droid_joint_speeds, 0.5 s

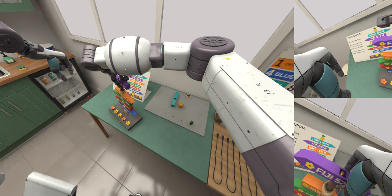R joints 105 -8 -95 87 60 -107 126, 610 290 354, 7 1 -100, 83 -55 6, 13, tips 22 33 153, 24 75 153, 9 57 78. L joints 101 100 -79 120 76 -67 33, 509 567 444, 1 0 -100, -98 -17 -1, 26, tips 22 -26 153, 22 -90 155, 9 -54 92. Torso joints 550. Base. Head 12 46. Camera 132 17 751, 68 15 -71, 22 -98 0

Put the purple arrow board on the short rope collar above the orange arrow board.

[-0.01, -0.05, -0.03, -0.06, 0.01, -0.03, -0.05, 1.00, 0.000, 0.000, 0.000, 0.000, 0.000, 0.000, 0.000, 0.000, 0.000, 0.00, 0.00, 0.00, 0.00, 0.00, 0.00, 0.00, 0.79, 0.000, 0.000, 0.000, 0.000, 0.000, 0.000, 0.000, 0.000, 0.000, 0.000, 0.000, 0.000, 0.000, 0.00, 0.00]
